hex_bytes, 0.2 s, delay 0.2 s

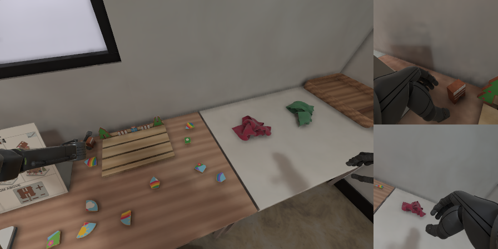R 458 400 210, -21 89 40, 6 -40 91, 19, tips 13 24 105, 18 55 106, 3 56 106, -11 56 102, -23 57 92. L -508 647 463, 3 87 49, 97 9 -21, 50, tips 13 -8 104, 18 -71 105, 3 -71 105, -11 -71 102, -24 -74 92. Base. Camera 701, 0 72 69, 100 0 0

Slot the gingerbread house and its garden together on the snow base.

800800800800800800C1A8008008008008008008008008008008008008008008008098028088038007F35EF800800800800800800800800800800800800800800800800800800
